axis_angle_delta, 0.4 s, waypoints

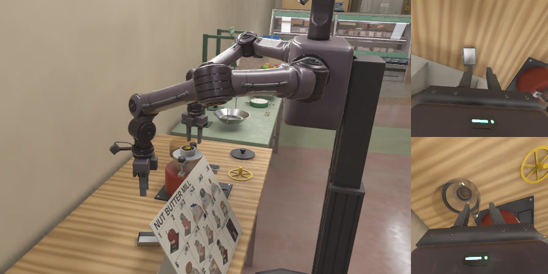R 526 -197 152, 0 0 -100, -97 25 0, 43. L 542 318 174, 0 0 -100, 25 -97 0, 30. Base. Camera 98 1282 780, 23 -90 -37, -97 -26 3

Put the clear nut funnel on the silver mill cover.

right position: 0.0 0.0 -4.4; gripper: 2.8
left position: 0.0 0.0 0.0
base: 0.0 0.0 0.0
